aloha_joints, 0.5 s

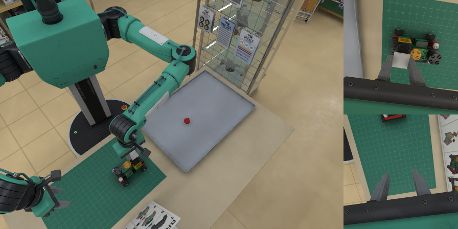R joints 111 47 -110 88 -63 78 118, 643 -263 213, -3 26 -97, 99 14 1, 46. L joints 92 18 -92 89 91 -89 77, 604 12 135, 0 0 -100, 11 -99 0, 31. Torso joints 563. Base. Camera 977 -63 963, -45 32 -84, 56 83 1
[1.600, 0.316, -1.603, 1.548, 1.592, -1.548, 1.337, 0.28, 1.931, 0.816, -1.918, 1.535, -1.102, 1.364, 2.062, 0.42, 0.563, 0.000, 0.000, 0.000]

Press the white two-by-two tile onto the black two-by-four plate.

[1.582, 0.306, -1.609, 1.547, 1.573, -1.530, 1.382, 0.19, 1.931, 0.816, -1.918, 1.536, -1.102, 1.364, 2.062, 0.42, 0.563, 0.000, 0.000, -0.001]
